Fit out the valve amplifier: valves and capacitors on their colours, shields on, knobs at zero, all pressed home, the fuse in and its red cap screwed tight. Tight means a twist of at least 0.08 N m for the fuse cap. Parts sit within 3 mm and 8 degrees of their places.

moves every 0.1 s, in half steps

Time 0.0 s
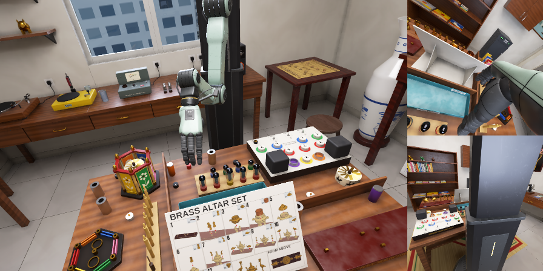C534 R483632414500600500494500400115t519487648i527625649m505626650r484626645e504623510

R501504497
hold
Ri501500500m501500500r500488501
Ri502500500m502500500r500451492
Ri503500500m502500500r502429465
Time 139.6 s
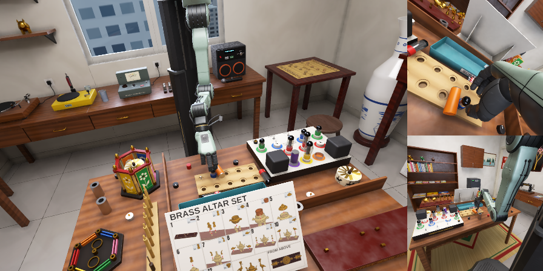C534 R492683449500600500512500401038t519528649i531585650m508585650r487548580e491640561

R501512497t500503500i500497500m500497500
R500522496t501504500i500499500m500498500
R500536496t502515497i499493499m500493498r500501497
R500544496t500501500i500499500m500499500r500501500
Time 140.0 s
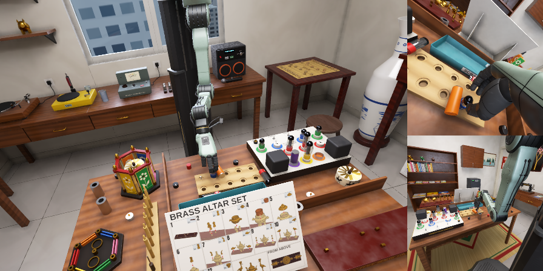C534 R492687448500600500512500401031t520533648i531583650m508582649r487548579e491640561

R501540497t500506499i500496500m500496499r500500499
R502530499t499493502i500501501m500502501r500500502
hold
R499508498r500500501
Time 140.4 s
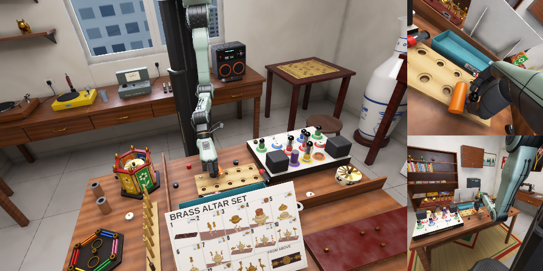C534 R492693448500600500512500401029t519533649i530581650m508581649r487549579e491640562

Rt500498500i500501500
R501504497
hold
hold
hold
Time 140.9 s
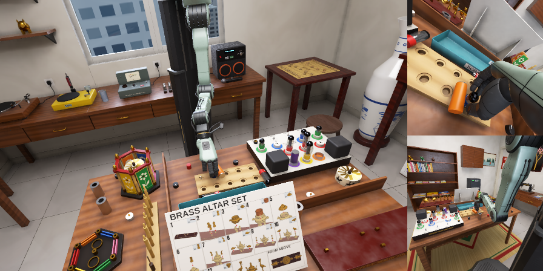C534 R492693448500600500512500401032t519531649i530582650m508581650r487549580e491640562

R505502497
hold
R504504498
hold
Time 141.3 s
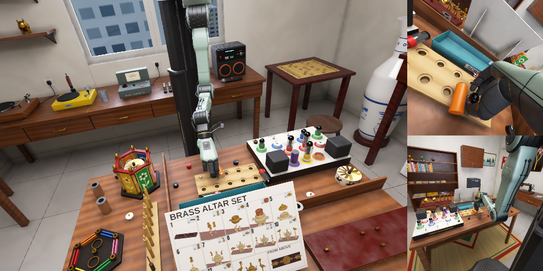C534 R493693448500600500512500401032t519531649i530582650m508581650r487549580e491640562

hold
Rt500502500i500498500m500499500
R499504498t500506500i500495500m500496500
Ri500495500
Rt500505500i500494500m500496500
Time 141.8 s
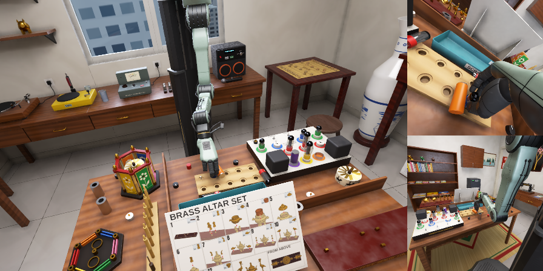C534 R493693448500600500512500401024t519535649i530577650m508578650r487549580e491640562

Rt500501500i500494500m500495500
Rt500499500i500494500m501500500
Rt501507498i500497499m500498499
Rt502523493i499493497m500493497r500500497
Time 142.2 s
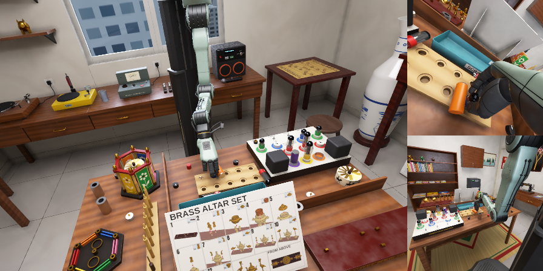C534 R493693448500600500512500401021t519535649i531574650m508576650r487549580e491640562

Rt504535487i498487495m499486494r500500496
Rt503527491i498488496m499488495
Rt503526491i498486495m499487495r500500497
R499500498i497486495r500500497
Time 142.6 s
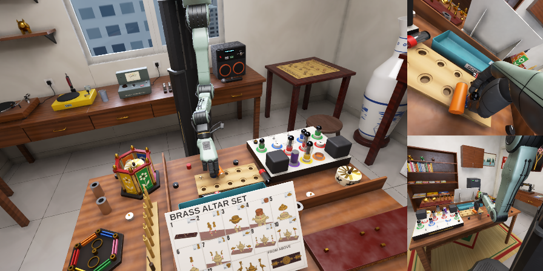C534 R493693448500600500512500401018t520538648i531574650m507576649r487549575e491640562

R498498496t503527490m500486494r500500497
R498496496t503528490i497486495r500500497
R496494497i498485494r500501497
R496486497t503529489r500501497
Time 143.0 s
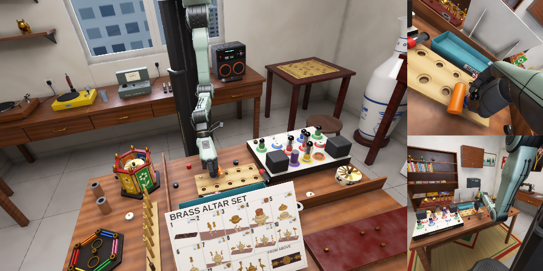C534 R492691448500600500512500401018t519538648i531574650m508576649r487549571e491640562

R498476496t503530489m499485494r500501497
R498464496t504531488i497485495r500501497
R498456496503500501500i497484495
R501470497t504532487m500485493r500501498
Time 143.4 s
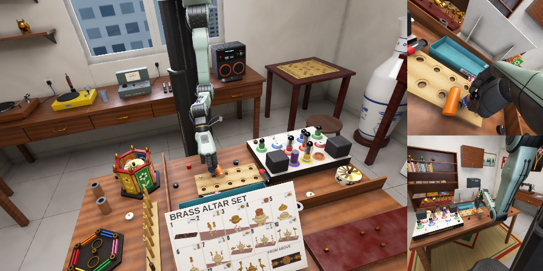C534 R492682448500600500512500401018t520538648i531574650m507576649r487551568e491640561

R501492497t504535485i497482493m500483492r500501499
hold
hold
R507494501i496482493
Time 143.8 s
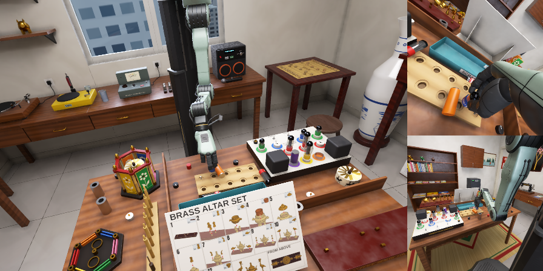C534 R492681448500600501512501401017t519539648i532574650m508576649r487551567e491640560

R519482506
R541472517
R564468527500500500500
R580470532
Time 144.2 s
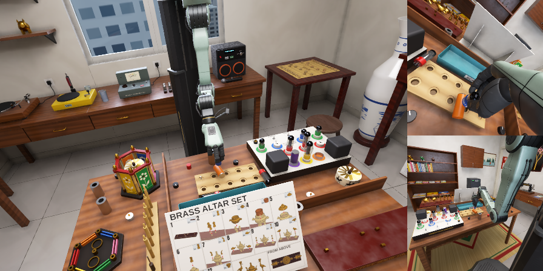C534 R503674453500600500512500401018t519538648i531574650m508576649r487551567e492640563

R591474535
R595476538
R595476538
R592478537
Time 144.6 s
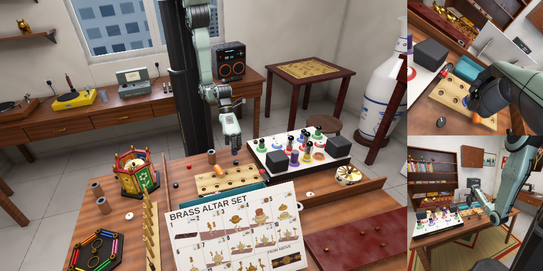C534 R524668462499600500512500401018t519538648i531574650m508576649r487551567e494641567

R592476537
R593476539
R594476536
R594476536
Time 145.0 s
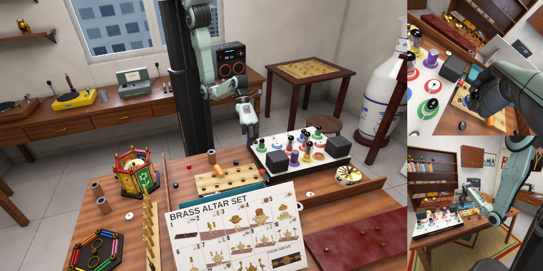C534 R544662471499600500512500401018t519538648i531574650m508576649r487551567e497640567

R592478537
R592484537
R589496536499498498500
R586520534
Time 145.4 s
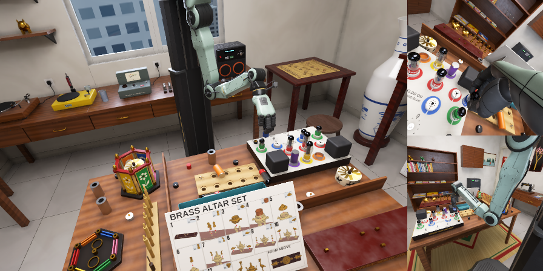C534 R566659480499600499512499401018t519538648i531574650m508576649r487551567e502640564

R576542532
R564556527
R551562523
R530550514
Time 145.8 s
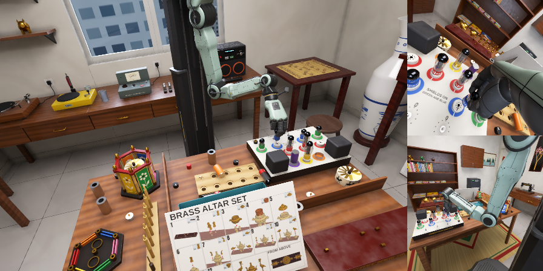C534 R581672487499600499513499401018t519538648i531574650m508576649r487551567e505640566

R513532507
R503516501
hold
hold
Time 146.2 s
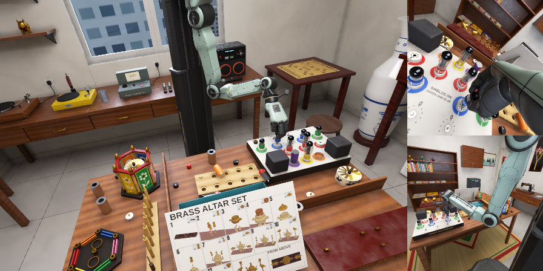C534 R581674487500600499513499401018t519538648i531574650m508576649r487551567e505640566

hold
R503506501497500504500
R502508504494500506500
R499512503
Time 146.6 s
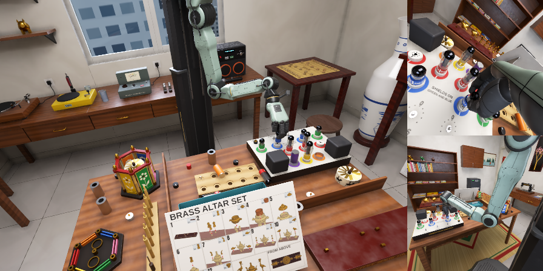C534 R582675488498600496513497401018t519538648i531574650m508576649r487551567e505640566

R497516499
R498518496
R499520494
R497522495
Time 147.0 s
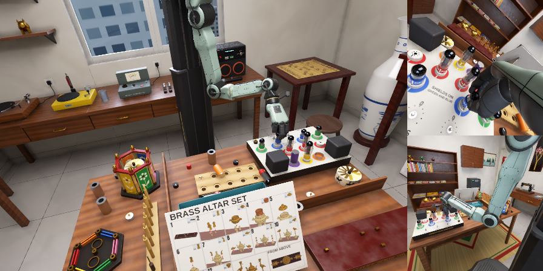C534 R583676488498600496513496401017t519539648i531574650m508576649r487551567e505640567

hold
hold
R497512499
R496504502
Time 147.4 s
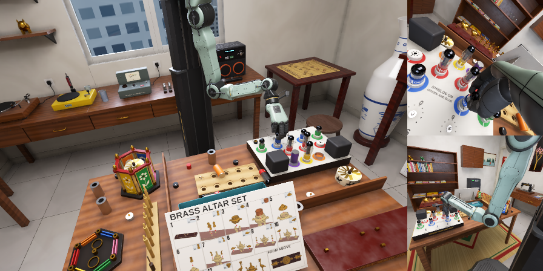C534 R582676488498600496513496401017t519538648i531574650m508576649r487551567e505640567

R498496501
R502488499
R501490497
hold
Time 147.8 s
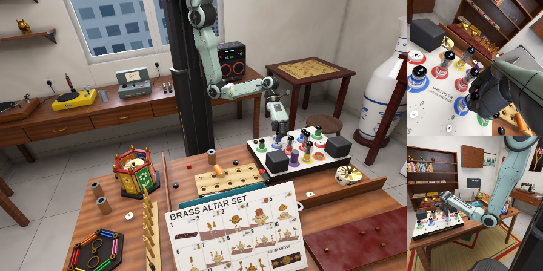C534 R583675488498600496513496401018t519538648i531574650m508576649r487551567e505640567

hold
hold
hold
hold
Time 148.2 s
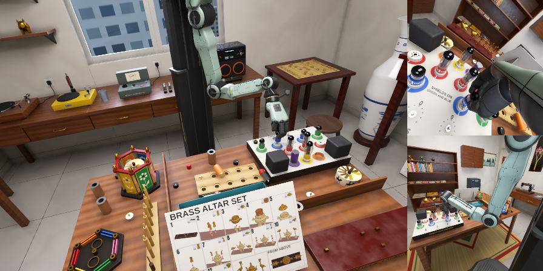C534 R582675488498600496513497401018t519538648i531574650m508576649r487551567e505640566

R498506501496498500500
R496508500493496499500
R496510500
R497512499
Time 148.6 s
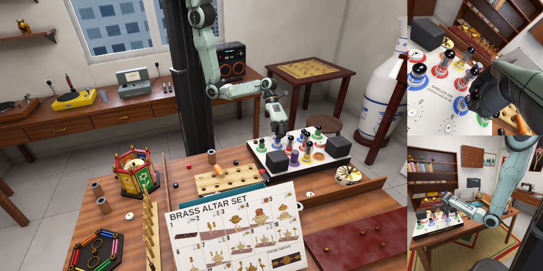C534 R582676488498600493514493401018t519538648i531574650m508576649r487551567e503640568

R500518496
R501518493
R499512494
R498508496
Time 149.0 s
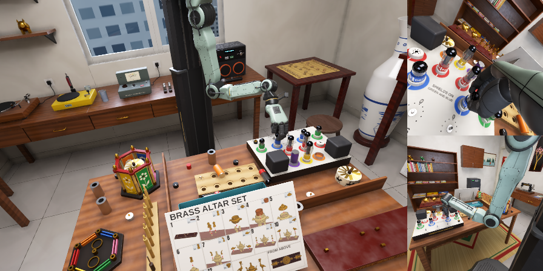C534 R582678488498600493515493401017t519538648i531574650m508576649r487551567e503640568

R498508496
hold
R498510496
R497520499
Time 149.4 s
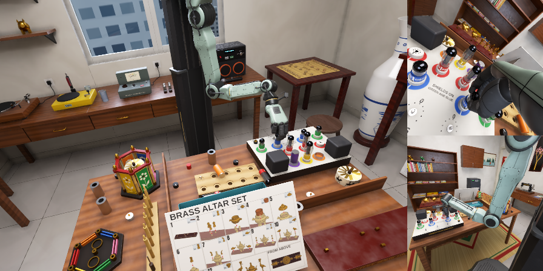C534 R582678488498600493514493401017t519538648i531574650m508576649r487551567e503640568

R497532499
R497536499
R496538500
R497534499
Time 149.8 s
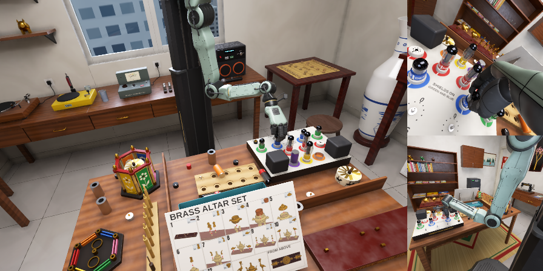C534 R582680488499600492514492401017t519539648i531574650m508577649r487551567e503640568

hold
R502522499
R502512499
R504510498
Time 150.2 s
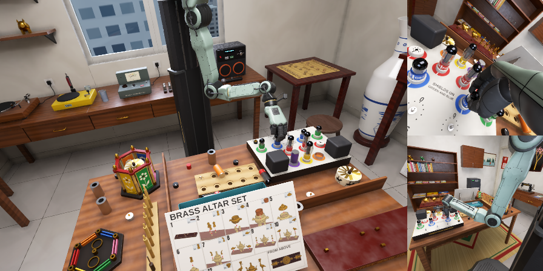C534 R582680488499600493515493401017t519539648i531574650m508577649r487551567e504640568

hold
hold
hold
R499508498t504526491i498486496m500486495
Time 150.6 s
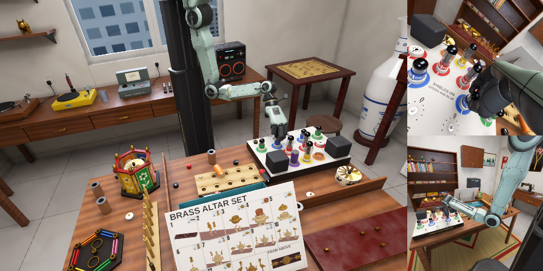C534 R582680488498600493514493401017t519539648i531574650m508577649r487551567e504640568

Rt501509498i499495499m500495499
R499506498t500499500i500501500m500500499
R499506498m500501500
Ri500501500
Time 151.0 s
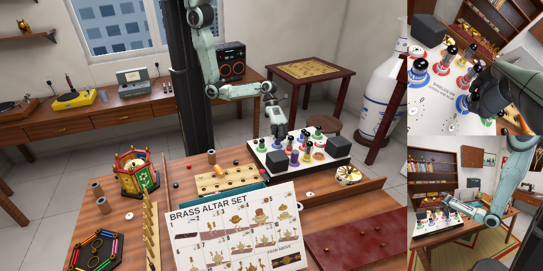C534 R582680488498600493514493401022t518537648i532576650m507579650r487551567e504640568

R496500497t501500500i500501500m500501500
R494488497t501498500i500503500m500502500
R490476494502502499500t501492500i500507500m500506499r500499504
R472468485503510501500t501487500i499510500m500511499r500499506
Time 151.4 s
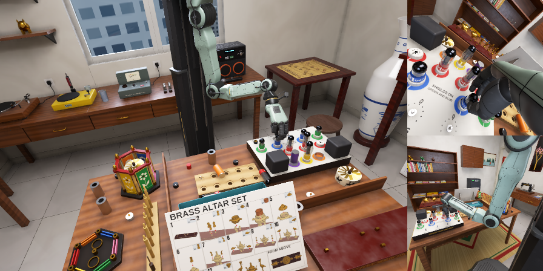C534 R581676488498600493513494401030t519533648i532580650m508583649r487551569e503640568

R454468477505520502500t500489501i499509500m500508500r500499507
R440480468506528503500t500494501m501504501r500499507
R435492462507534505500m501499501r500499506
R431498460507536505500r500498505
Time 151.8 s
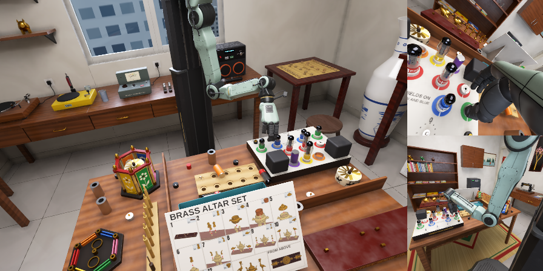C534 R568672481495600499490499400045t519524649i531587650m508589650r487549578e504640565

R429500461508536507500m500498500r500499503
R428502461508534507500
R425506461506534508500
R425514461505536509500
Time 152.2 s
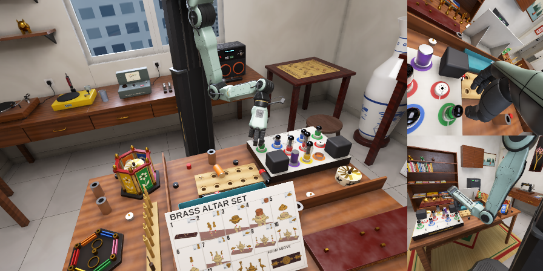C534 R551672473491599507464503407045t519524649i531588650m508588650r487548580e506639560

R429522461505536509500
R429526461506536511500
R429524461506534511500
R427524460504534512500
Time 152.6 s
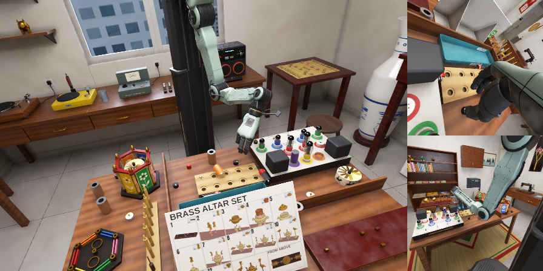C534 R535677465487598514440504420045t519524649i531588650m508588650r487548580e508637553

R428526461504534512500
R428526461503534514500
R428524461503534514500
R428524461502534512500
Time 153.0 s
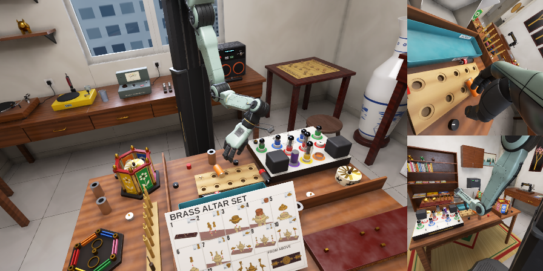C534 R519682457483596521421499439044t519524649i531588650m508588650r487548580e509634543

R429526461502532512500
R430526462503532514500
R437522466501530515500
R454516472499520512500
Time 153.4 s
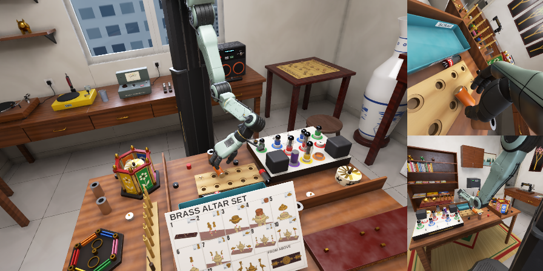C534 R504686450479594527409491460044t519524649i531588650m508588650r487548580e510628530

R472512481499512507500
R486508491499506503500
R496504497
hold
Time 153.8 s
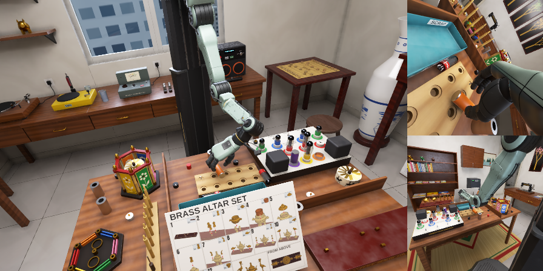C534 R501687449478594528408490463044t519524649i531588650m508588650r487548580e510626527

hold
R501516497t500501500
R499530498
R499542498
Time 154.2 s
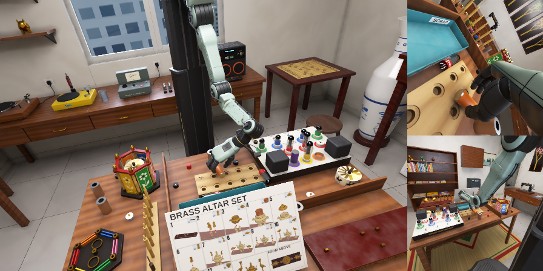C534 R501691449478594528408489463044t519525649i531588650m508588650r487548580e510626526

R498548496
R498540496
R501526497
R499514498
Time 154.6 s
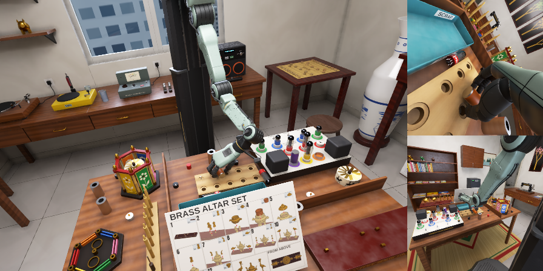C534 R502698449478593528408489463044t519525649i531588650m508588650r487548580e510625525

hold
hold
hold
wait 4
Rt500504500i500496500m500496500
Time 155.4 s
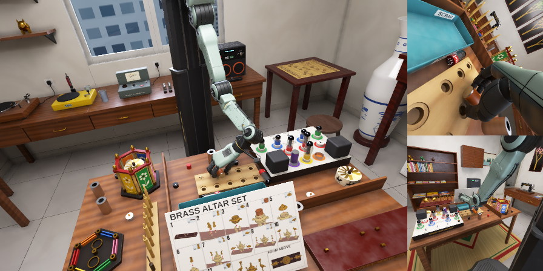C534 R501698449478594528408489463044t519525649i531588650m508588650r487548580e510625525

Rt500506500i500495500m500495500
Ri500495500m500495500
Rt500505500i500495500m500494500
Rt500505500i500495500m500494500
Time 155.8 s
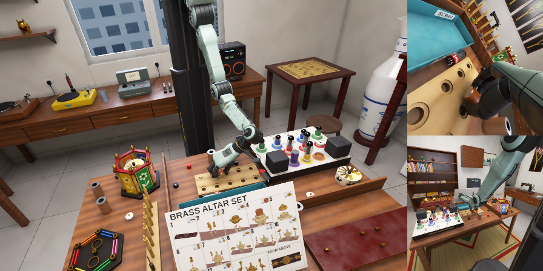C534 R501698449478594528408490463033t519530649i531582650m508582650r487548580e510625525

Rt500500499i500495500m500499500
Rt500506499i500498500m500498499
Rt501515496i499495498m500494497r500500497
Rt502524494i499492497m499490496r500500496
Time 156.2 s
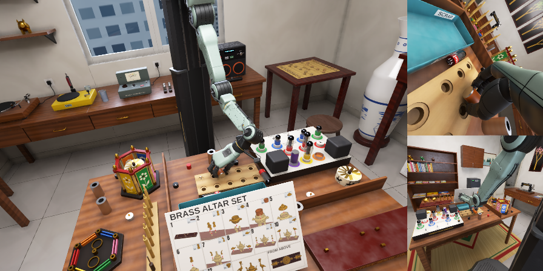C534 R501698449478594528408490463030t519531649i531580650m508581650r487548579e510625525

Rt502524493i499489497m499488496
R498500496i499489497m499488496r500500496
R498494496498498496500
R496488497494496489500r500500497
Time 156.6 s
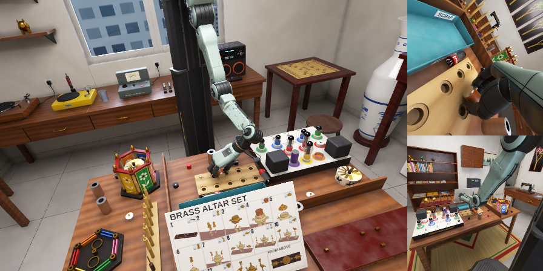C534 R501697449479594527408490463028t520533649i531580650m508580650r487549574e510626526

R496486497490494481500r500501497
R494486497487490475500
R494488497485488472500r500501497
R494492497482488471500
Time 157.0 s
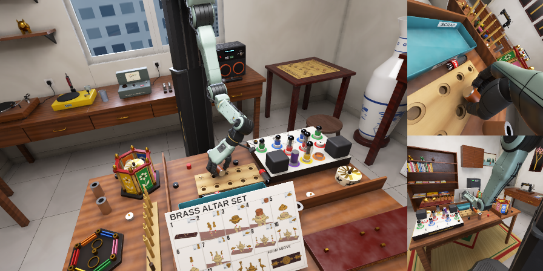C534 R501694448495598517410503456028t520533649i531580650m508580650r487550571e503632536

R495494496481488472500r500501497
R495494496481488472500
R495494496481488472500
R498496496479486473500r500501499
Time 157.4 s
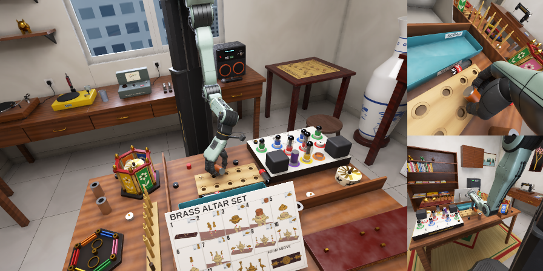C534 R501692447516599503417515447028t520533649i531580650m508580650r487550568e497637548

R500496496478486475500
R500498496478488475500
R500500496477490474500
R502502495477490474500
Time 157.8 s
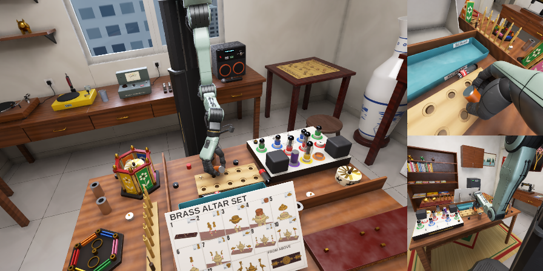C534 R500690446536592489426521436028t520533649i531580650m508580650r487551567e493640559

R503502496476488476500
R503502496474490477500
R500502496473490476500
R497502495473490476500
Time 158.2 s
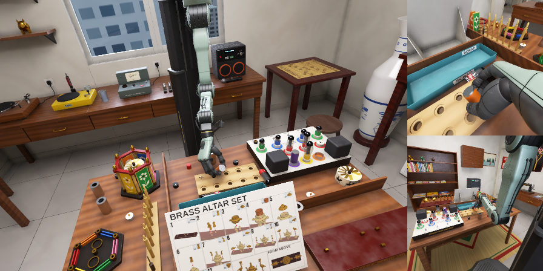C534 R502689445554581476437520425028t519533649i531580650m508580650r487551567e491641568

R494504494472492477500
R494504494473492478500
R495506496475494479500
R497506495476494481500
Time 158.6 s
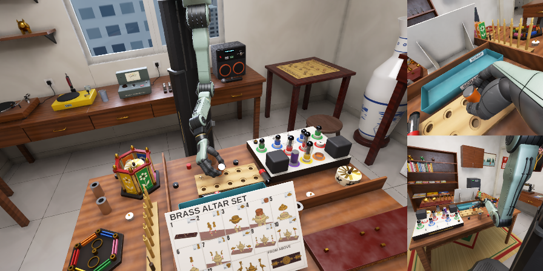C534 R501688443569564465445515418028t519533649i531580650m508580650r487551567e491641573

R500506496477494483500
R500504496478496484500
R501504497480496483500
R500504496480496483500
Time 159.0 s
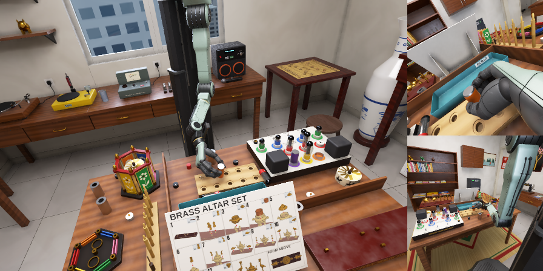C534 R502688443577548459450507414028t519533649i531579650m508580650r487551567e491641573

R499502494478498484500
R500502496483498489500
R500502496489498492500
R501502497494500494500
